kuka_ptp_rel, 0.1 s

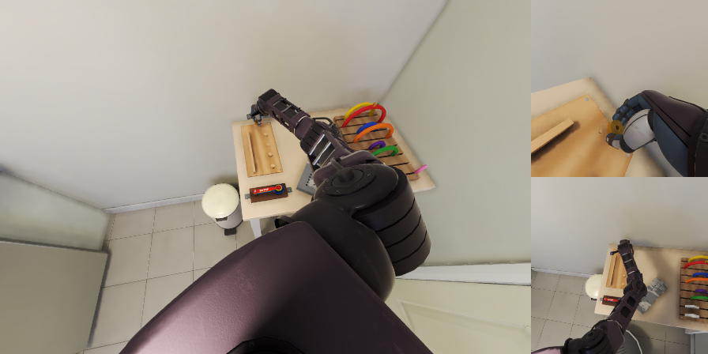R joints 38 41 -30 54 40 -47 15, 591 -411 31, 0 0 -100, 96 -27 0, 20, tips 13 22 104, 19 55 105, 5 55 105, -9 34 50, -17 31 48. Torso joints 784. Base. Head -40 62. Camera 101 -45 628, 36 -30 -88, -65 -76 0

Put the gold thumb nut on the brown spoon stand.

PTP_REL {A1 -2.00, A2 2.15, A3 0.42, A4 5.57, A5 1.10, A6 -1.85, A7 0.46}
GRIP(5.2)
